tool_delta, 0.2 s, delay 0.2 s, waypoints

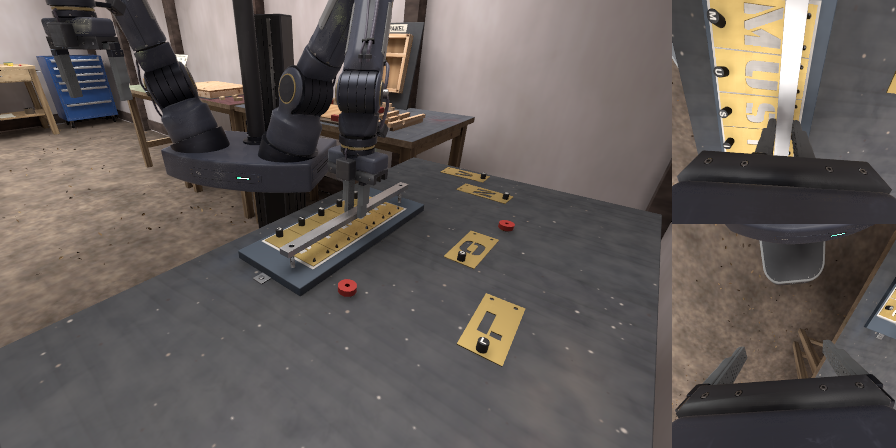R -452 93 687, 0 100 0, 96 0 -27, 110. L 41 306 619, 0 100 0, 76 0 -65, 22. Base. Camera 372, 0 48 88, 100 0 0

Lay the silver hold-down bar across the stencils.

R500500500500500500500 L501500503500500499478 B500500499
